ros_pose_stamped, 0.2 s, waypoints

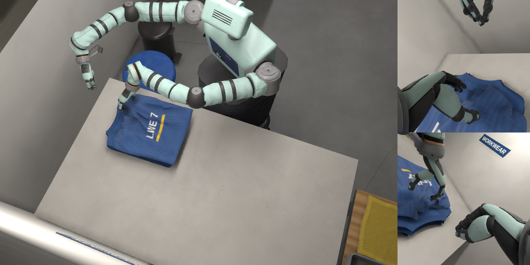R 651 -293 192, 13 22 -97, 49 83 26, 0, tips 12 35 104, 18 42 105, 3 41 105. L 569 -157 130, -5 0 -100, -99 -13 5, 54, tips 13 -6 104, 18 -73 105, 4 -73 105. Base. Camera 775 640 1546, -24 -31 -92, -77 64 -2
right_pose: {position: {x: 0.6505, y: -0.2931, z: 0.1923}, orientation: {x: 0.258, y: 0.957, z: 0.126, w: 0.033}}
right_gripper: {position: 0.0000}
right_thumb: {thumb_x: 0.0122, thumb_y: 0.0349, thumb_z: 0.1039}
right_index: {index_x: 0.0183, index_y: 0.0422, index_z: 0.1055}
right_middle: {middle_x: 0.0034, middle_y: 0.0408, middle_z: 0.1051}
left_pose: {position: {x: 0.5695, y: -0.1572, z: 0.1305}, orientation: {x: 0.751, y: -0.660, z: -0.018, w: 0.018}}
left_gripper: {position: 0.0538}
left_thumb: {thumb_x: 0.0126, thumb_y: -0.0063, thumb_z: 0.1044}
left_index: {index_x: 0.0179, index_y: -0.0727, index_z: 0.1054}
left_middle: {middle_x: 0.0036, middle_y: -0.0726, middle_z: 0.1051}
base: {forward: 0.0000, left: 0.0000, turn_left: 0.000}

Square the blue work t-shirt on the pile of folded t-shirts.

right_pose: {position: {x: 0.6506, y: -0.2931, z: 0.1923}, orientation: {x: 0.258, y: 0.957, z: 0.126, w: 0.033}}
right_thumb: {thumb_x: 0.0123, thumb_y: 0.0385, thumb_z: 0.1027}
right_index: {index_x: 0.0173, index_y: 0.0394, index_z: 0.1053}
right_middle: {middle_x: 0.0035, middle_y: 0.0400, middle_z: 0.1047}
left_pose: {position: {x: 0.5730, y: -0.1506, z: 0.1431}, orientation: {x: 0.729, y: -0.684, z: -0.018, w: 0.022}}
left_gripper: {position: 0.0539}
left_thumb: {thumb_x: 0.0123, thumb_y: -0.0060, thumb_z: 0.1049}
left_index: {index_x: 0.0178, index_y: -0.0723, index_z: 0.1052}
left_middle: {middle_x: 0.0037, middle_y: -0.0723, middle_z: 0.1052}
base: {forward: 0.0001, left: 0.0000, turn_left: 0.000}
